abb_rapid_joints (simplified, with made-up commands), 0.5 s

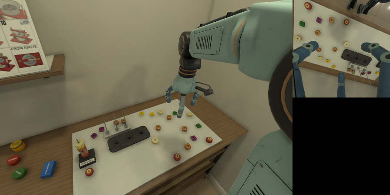R joints 22 -4 106 2 73 -103, 347 -134 337, 0 0 -100, 16 99 0, 98, tips 0 -61 147, 48 28 147, -48 28 147. Torso joints 309. Base. Camera 47 172 695, 71 -35 -61, -44 -90 0
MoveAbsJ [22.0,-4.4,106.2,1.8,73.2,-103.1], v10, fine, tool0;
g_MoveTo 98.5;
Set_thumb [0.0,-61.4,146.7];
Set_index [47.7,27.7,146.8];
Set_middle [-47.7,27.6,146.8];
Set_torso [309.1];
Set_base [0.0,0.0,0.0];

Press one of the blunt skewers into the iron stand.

MoveAbsJ [6.9,5.3,100.1,1.0,69.4,-80.7], v300, fine, tool0;
g_MoveTo 72.2;
Set_thumb [0.0,-46.0,146.7];
Set_index [36.3,20.7,146.8];
Set_middle [-36.3,20.7,146.8];
Set_base [-0.2,0.0,0.0];
